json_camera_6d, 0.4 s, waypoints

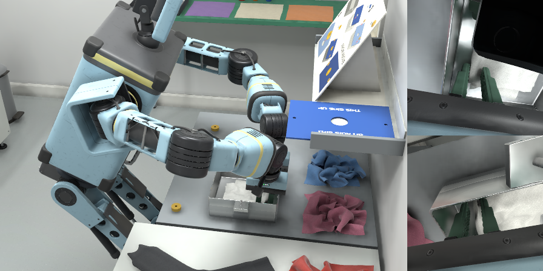R 176 202 1569, -1 77 64, -98 -13 15, 20. L 192 158 1640, -5 90 44, -98 -13 14, 20. Base. Camera 1041, -2 -84 -53
{"right": {"position": [0.176, 0.202, 1.569], "rotation": [-0.199, 0.623, -0.757, -0.980, -0.131, 0.150], "gripper": 0.020}, "left": {"position": [0.192, 0.158, 1.640], "rotation": [-0.184, 0.426, -0.886, -0.982, -0.128, 0.142], "gripper": 0.020}, "base": [0.000, 0.000, 0.000]}

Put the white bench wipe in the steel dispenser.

{"right": {"position": [0.173, 0.192, 1.563], "rotation": [-0.196, 0.624, -0.756, -0.980, -0.112, 0.162], "gripper": 0.024}, "left": {"position": [0.190, 0.148, 1.633], "rotation": [-0.186, 0.421, -0.888, -0.982, -0.114, 0.152], "gripper": 0.024}, "base": [0.000, 0.000, 0.000]}
